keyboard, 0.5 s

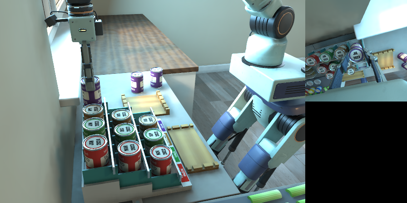R -182 306 692, 1 100 0, -22 0 97, 53. Base. Camera 1299, 0 48 88, 100 0 0

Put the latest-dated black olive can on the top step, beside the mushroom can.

> f41 s1 x13
